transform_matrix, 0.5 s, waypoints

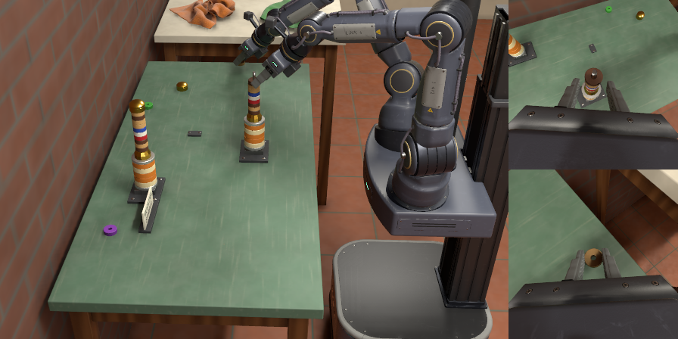R 569 -529 798, 55 -36 -75, -55 -84 0, 29. L 478 18 994, 58 -31 -75, -47 -88 0, 45. Base. Camera 429 1582 1760, 4 -83 -56, -100 -4 0
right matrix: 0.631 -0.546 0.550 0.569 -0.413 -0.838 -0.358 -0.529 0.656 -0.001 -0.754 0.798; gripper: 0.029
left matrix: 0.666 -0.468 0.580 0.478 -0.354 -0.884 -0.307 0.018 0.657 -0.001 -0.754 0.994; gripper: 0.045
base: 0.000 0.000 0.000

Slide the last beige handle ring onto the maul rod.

right matrix: 0.715 -0.213 0.666 0.547 -0.164 -0.977 -0.137 -0.354 0.680 -0.011 -0.733 0.895; gripper: 0.000
left matrix: 0.254 -0.588 0.768 0.450 -0.173 -0.809 -0.562 0.046 0.951 0.010 -0.308 0.958; gripper: 0.050
